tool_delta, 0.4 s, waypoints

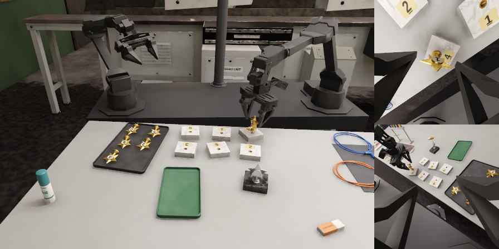R -140 271 957, 56 55 -61, -77 8 -63, 66. L 233 452 841, -1 100 -1, -46 1 89, 66. Camera 526, 0 49 87, 100 0 0

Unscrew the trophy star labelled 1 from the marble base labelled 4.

R500500500500500500500 L500500500500500555500
